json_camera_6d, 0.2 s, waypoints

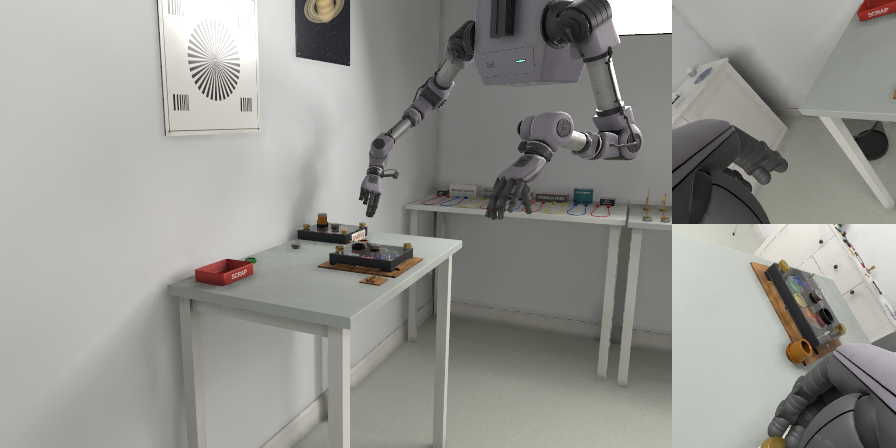R 128 -43 2050, -22 95 20, -6 19 -98, 16, tips 15 31 124, 22 62 125, 5 63 125, -12 41 57, -27 39 52. L 417 -30 1322, 0 98 19, 89 -9 44, 96, tips 15 12 123, 26 -105 124, 5 -107 125, -16 -106 122, -40 -102 103. Base. Camera 434, 0 -98 -19
{"right": {"position": [0.128, -0.043, 2.050], "rotation": [0.974, 0.228, -0.010, -0.055, 0.192, -0.980], "gripper": 0.016, "thumb": [0.015, 0.031, 0.124], "index": [0.022, 0.062, 0.125], "middle": [0.005, 0.063, 0.125], "ring": [-0.012, 0.041, 0.057], "little": [-0.027, 0.039, 0.052]}, "left": {"position": [0.417, -0.030, 1.322], "rotation": [-0.451, -0.165, 0.877, 0.892, -0.088, 0.443], "gripper": 0.096, "thumb": [0.015, 0.012, 0.123], "index": [0.026, -0.105, 0.124], "middle": [0.005, -0.107, 0.125], "ring": [-0.016, -0.106, 0.122], "little": [-0.040, -0.102, 0.103]}, "base": [0.000, 0.000, 0.000]}

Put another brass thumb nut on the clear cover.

{"right": {"position": [0.128, -0.042, 2.050], "rotation": [0.974, 0.228, -0.010, -0.055, 0.191, -0.980], "gripper": 0.000, "thumb": [0.016, 0.043, 0.121], "index": [0.021, 0.055, 0.123], "middle": [0.005, 0.056, 0.123], "ring": [-0.011, 0.041, 0.057], "little": [-0.027, 0.040, 0.051]}, "left": {"position": [0.417, -0.030, 1.322], "rotation": [-0.451, -0.165, 0.877, 0.892, -0.088, 0.443], "gripper": 0.096, "thumb": [0.015, 0.012, 0.123], "index": [0.026, -0.105, 0.124], "middle": [0.005, -0.107, 0.125], "ring": [-0.016, -0.106, 0.122], "little": [-0.040, -0.102, 0.103]}, "base": [0.000, 0.000, 0.000]}
